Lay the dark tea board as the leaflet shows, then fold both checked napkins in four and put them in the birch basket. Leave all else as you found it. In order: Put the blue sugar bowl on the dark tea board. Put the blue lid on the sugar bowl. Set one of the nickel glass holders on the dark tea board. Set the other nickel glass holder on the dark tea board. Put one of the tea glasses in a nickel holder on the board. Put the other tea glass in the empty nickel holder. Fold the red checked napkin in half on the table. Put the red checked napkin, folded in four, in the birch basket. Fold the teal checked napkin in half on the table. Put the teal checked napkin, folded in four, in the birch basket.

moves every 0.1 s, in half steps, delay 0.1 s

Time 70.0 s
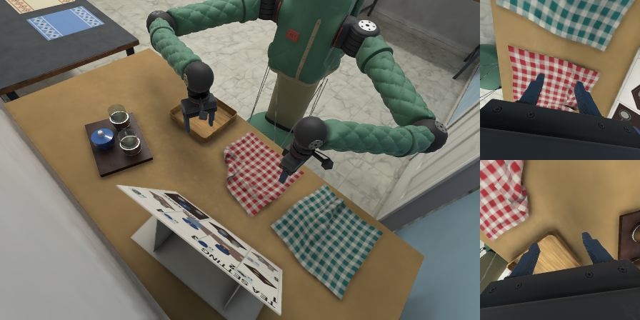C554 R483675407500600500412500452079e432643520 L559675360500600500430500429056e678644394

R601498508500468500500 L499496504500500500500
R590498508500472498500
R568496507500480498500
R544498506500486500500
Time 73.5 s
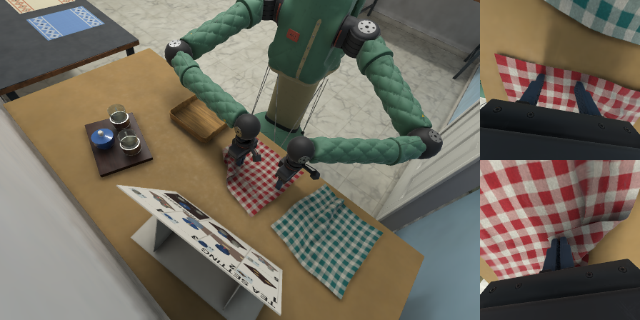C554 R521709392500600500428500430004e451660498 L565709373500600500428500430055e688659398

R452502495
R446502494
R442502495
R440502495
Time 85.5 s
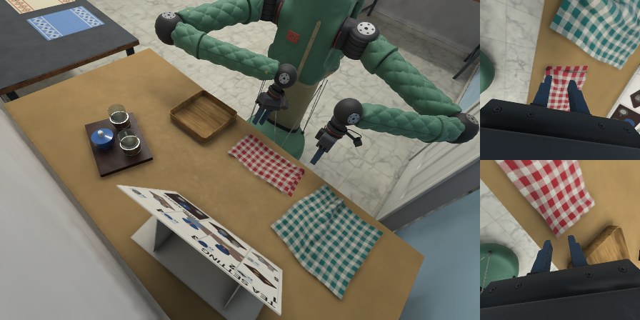C554 R539689431467591474417459461030e445634502 L590683382483596479440473425030e723649411

R527470453502560474500 L513464413525500479500
R528472447501560476500e539448462 L509470432518500484500
R528478447503558476500e537444465 L507480461511500488500
R528472447501558476500e531492470 L505486485
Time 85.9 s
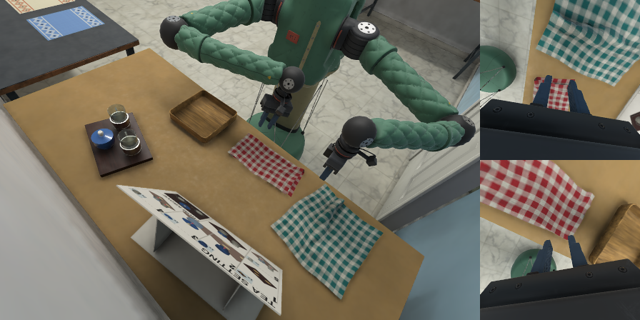C554 R544683421476597489403476502030e452630495 L593676363497600498437497422030e712645405

R530480449501558476500
R526476446501558478500
R526476446501554478500
R519484461500540484500
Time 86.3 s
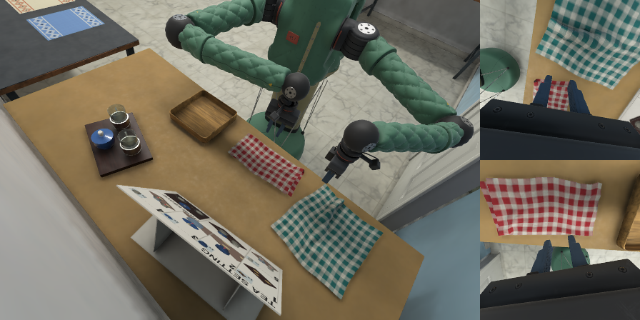C554 R551677407493600499413494549030e459631487 L593675361500600500437500422030e709645404

R515488477500526490500
R508492492499512494500
R502496498498504498500
hold
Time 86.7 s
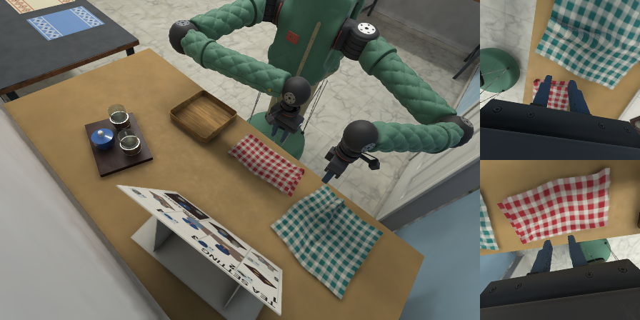C554 R554675402500600500422500563030e461633486 L593675361500600500437500422030e709645404

hold
R496510499500498500540
R493526496500498500540
R486550489500498500540e505530495 Le489506495
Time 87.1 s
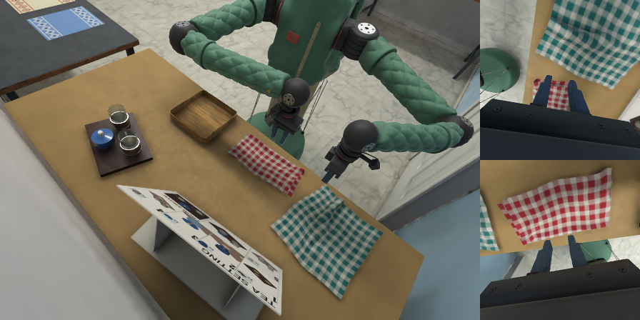C554 R554677401500600500422500563030e461634486 L594675361500600500437500422030e709645404

R482570482500498500540
R480586479500496500540
R484588482498496500527
R488584489e509548496
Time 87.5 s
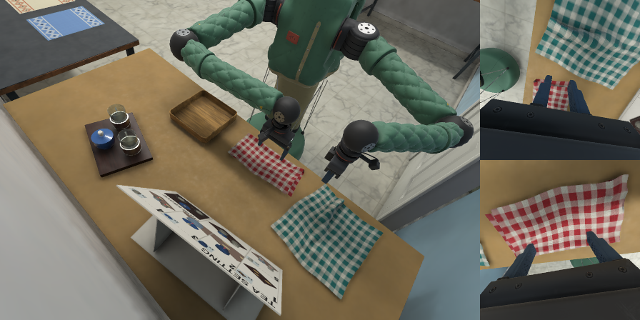C554 R550694397500600500421500561101e461641486 L593675361500600500437500422030e709646404

R491568494
R496544499
R499528504500498500500
R500516502 L500496502
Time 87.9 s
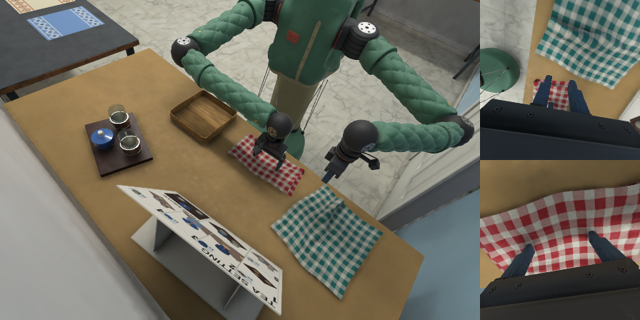C554 R549707395500600500420500560100e461649486 L593675361500600500437500422030e710645404

R500512502
R500508502
R500508502
hold
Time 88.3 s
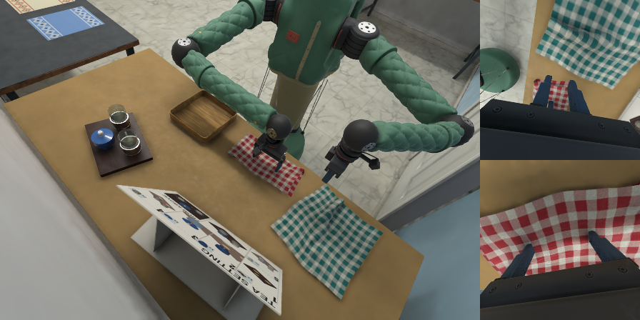C554 R549709395500600500420500560100e461650486 L594675361500600500437500422030e710645404

hold
R501508504500500500490
R501508504500500500490
R501508504500500500490
R499508504500500500490
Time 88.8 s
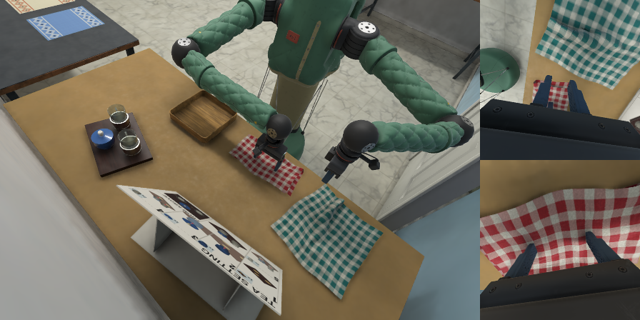C554 R549709395500600500420500560091e461650486 L593675361500600500437500422030e709645404

R499508504500500500490
R499508504500502500490
R499508504500502500490
R499506504500500500490
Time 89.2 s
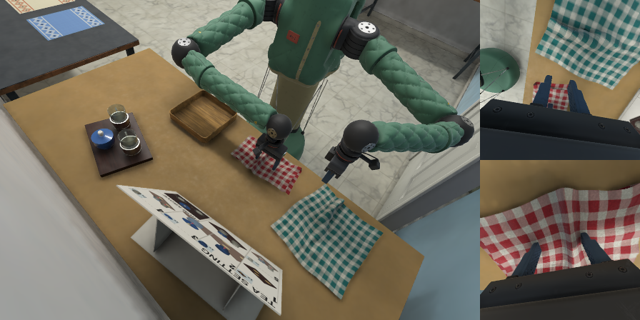C554 R549709395500600500420500560072e461650486 L594675361500600500437500422030e709645404

R499506504500500500490
R499506504500500500490
R499506504500500500490
R499506504500500500490
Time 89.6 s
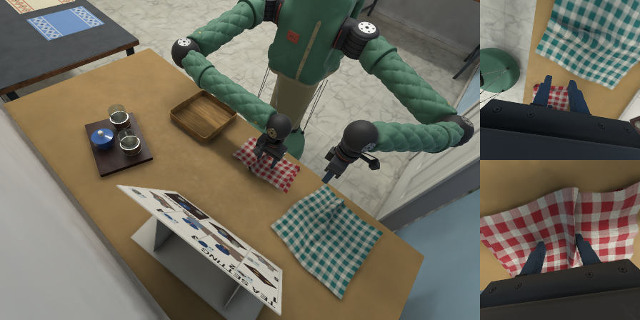C554 R549709396500600500420500560053e461650487 L593675361500600500437500422030e709645404

R502506502500500500490
R502506502500500500490
R499506504500500500490
R499504504500500500490
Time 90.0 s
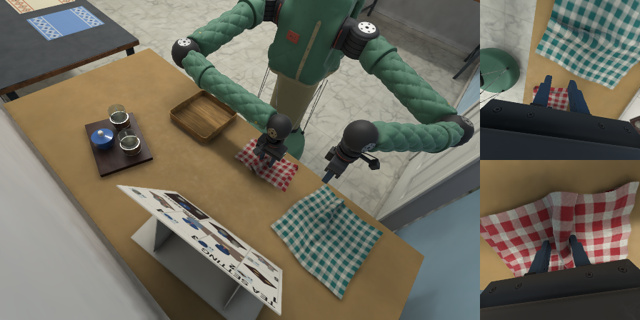C554 R549709395500600500420500560034e461650486 L593675361500600500437500422030e709645404

R499498504500500500490
R499488504500500500490
R499472504500500500490
R500458502500500500492
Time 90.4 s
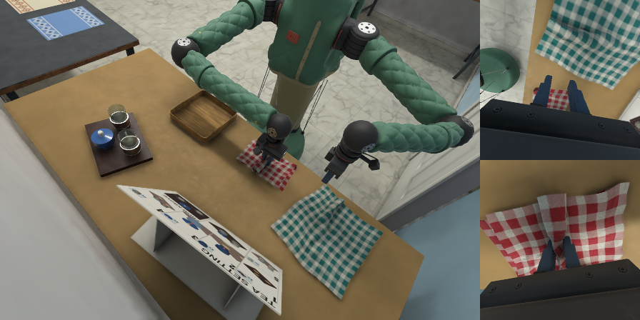C554 R549707396500600500420500560014e461650487 L593675361500600500437500422030e709645404

R502456502500500500493e508482492
R501466504e508484492
R499480504500500500495
hold
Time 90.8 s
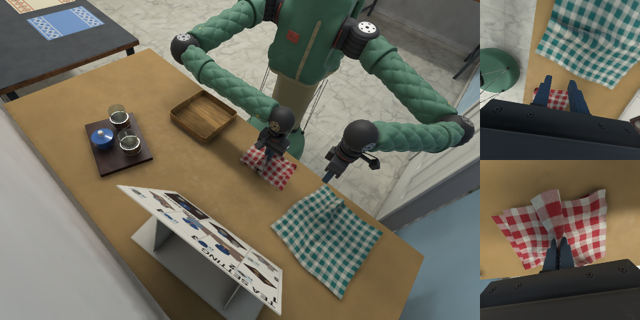C554 R549700396500600500420500560003e461645486 L594675361500600500437500422030e710645404

hold
R500496502
hold
R500490502
R500482502
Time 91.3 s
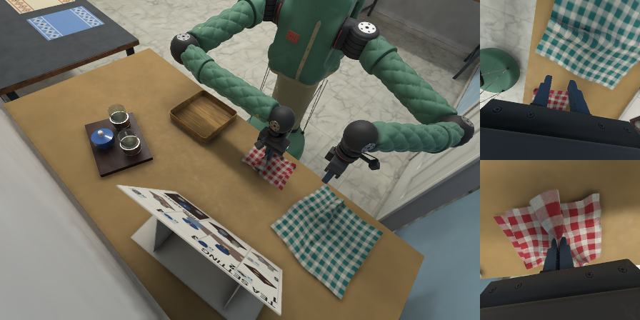C554 R549700396500600500420500560003e461645486 L593675361500600500437500422030e710645404

R499462504
R499440504
R499420504
R497406503e508458492
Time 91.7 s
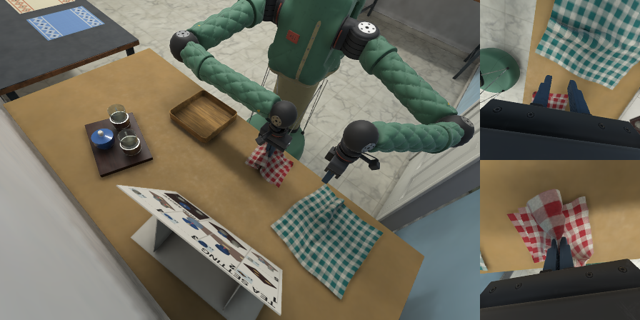C554 R549692396500600500420500560003e460642486 L593675361500600500437500422030e710645404

R482414518e492458506
R453442545e464480533
R430464564e443494555
R420478572500502500500e436500564 Le491500496
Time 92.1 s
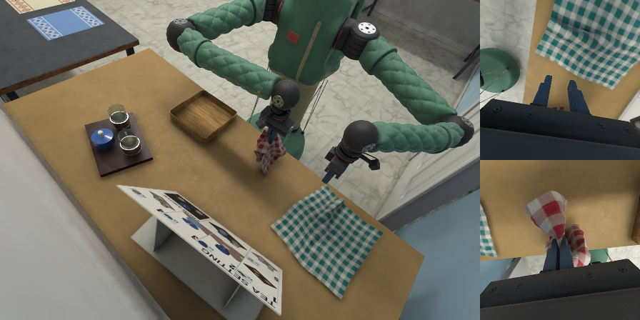C554 R544676400500600500420500560003e456633490 L594675361500600500437500422030e709646404

R417486576e435504571
R422490575e441506571
R422490573e442508575
R420488572502502500500e446506578
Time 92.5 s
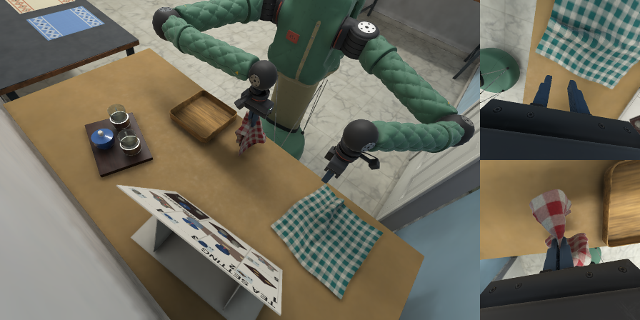C554 R527673415500600499421500561003e441632507 L593675361500600500437500422030e710645404

R422498573
R423516569
R427524561499500496500
R432532556494500490500
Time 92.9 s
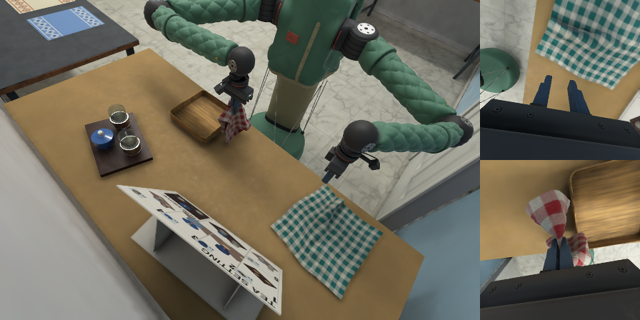C554 R510673430500600500421500561003e429634526 L593675361500600500437500422030e710646404

R434534555490500488500e456536603
R437532551487500485500
R442532548486500482500
R445538545484500478500
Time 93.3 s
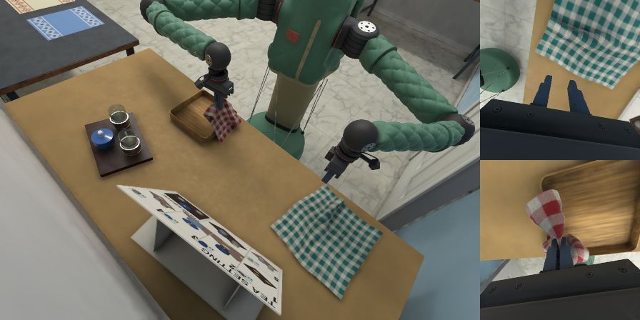C554 R496680442508599493421511561003e419640548 L593675361500600500437500422030e710644404

R450540540482500478500
R455540535482502478500
R462542532482500478500
R464544531479500475500
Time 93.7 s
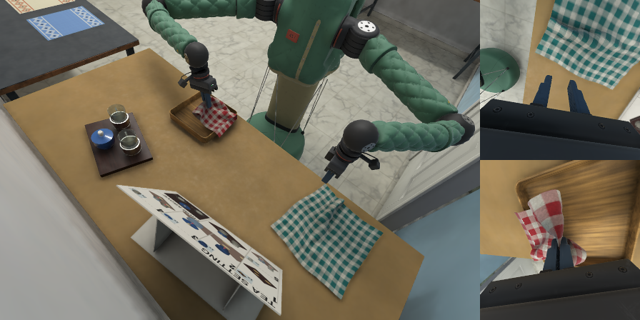C554 R485689450524595481425531559003e415649572 L593675361500600500437500422030e710645404

R467544527479500475500
R472544524482500478500
R480536518487500483500
R487526511490500488500
